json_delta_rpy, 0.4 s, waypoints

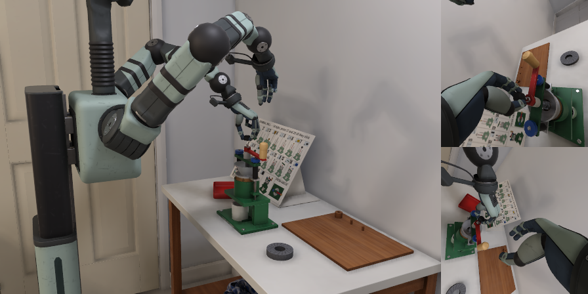R 500 -111 439, 1 4 -100, 75 66 3, 39, tips 13 14 105, 20 66 106, 5 66 105, -8 34 55. L 512 15 299, 0 0 -100, -78 63 0, 13, tips 13 -26 104, 20 -52 105, 5 -53 105, -8 -36 47. Base. Camera -131 -1227 609, 39 89 -24, 92 -40 0

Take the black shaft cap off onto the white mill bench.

{"right": {"position": {"x": 11.3, "y": 19.5, "z": -23.3}, "rotation": {"roll": 0.4, "pitch": -0.8, "yaw": 17.1}, "grip": 0.52, "thumb": {"thumb_x": 0.1, "thumb_y": -2.3, "thumb_z": 0.1}, "index": {"index_x": 0.0, "index_y": 0.9, "index_z": 0.0}, "middle": {"middle_x": 0.0, "middle_y": 1.0, "middle_z": 0.2}, "ring": {"ring_x": -0.5, "ring_y": 0.1, "ring_z": 0.9}}, "left": {"position": {"x": -15.2, "y": 55.2, "z": 8.7}, "rotation": {"roll": 0.0, "pitch": 0.0, "yaw": 0.5}, "grip": 0.00, "thumb": {"thumb_x": 2.0, "thumb_y": -24.7, "thumb_z": -10.8}, "index": {"index_x": -2.1, "index_y": 13.1, "index_z": -5.0}, "middle": {"middle_x": -0.5, "middle_y": 13.0, "middle_z": -6.2}, "ring": {"ring_x": 0.0, "ring_y": 0.1, "ring_z": 0.5}}}
